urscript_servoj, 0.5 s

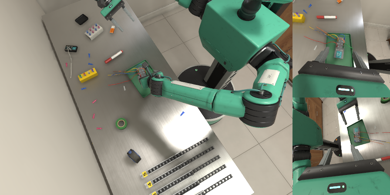R joints 109 65 -85 92 146 -101 -33, 501 -322 292, -28 66 -70, 90 -8 -43, 62. L joints 122 14 -126 97 -11 35 -70, 537 -110 128, -16 -68 -71, -98 21 1, 79. Torso joints 537. Base. Camera 782 293 988, -18 -33 -93, -82 57 -4
servoj([1.9021, 1.1387, -1.4830, 1.6037, 2.5417, -1.7622, -0.5766]) # right
rq_move(112) # right
servoj([2.1267, 0.2470, -2.1919, 1.6895, -0.1934, 0.6130, -1.2256]) # left
rq_move(71) # left
set_torso([0.537])
set_base([0.000, 0.000, 0.0000])

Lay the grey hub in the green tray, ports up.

servoj([2.1279, 0.2483, -2.1896, 1.6867, -0.1931, 0.6181, -1.2246]) # left
set_base([0.000, 0.000, 0.0001])
